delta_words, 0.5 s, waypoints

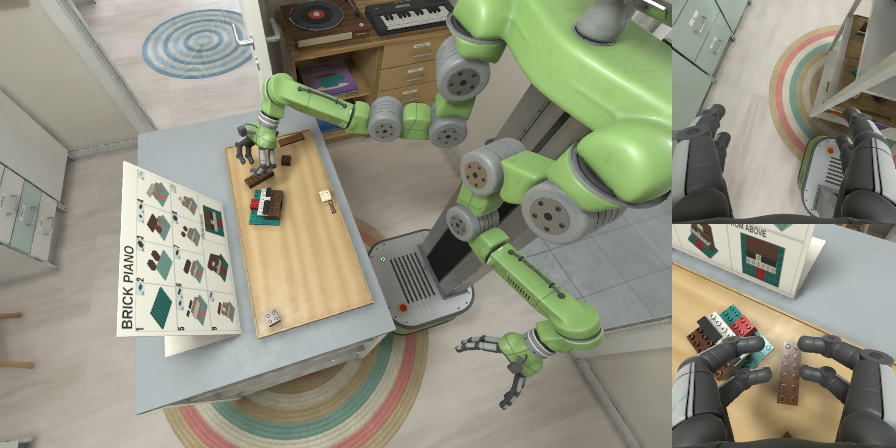R -260 746 601, -44 78 -45, -71 1 70, 31, tips 18 -26 130, 18 21 128, -18 24 130, -18 -21 127. L 380 844 36, -45 84 -31, -55 2 84, 126, tips 18 74 147, 18 -74 147, -18 -74 147, -18 74 147. Base. Camera 835, 1 88 48, 100 -1 0

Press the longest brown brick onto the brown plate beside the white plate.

R left 6 down 30 away 9 tipnear 1 cw 7 tipleft 1 open 13t500495501i500508503m500506501r500491503 L right 0 B500500500
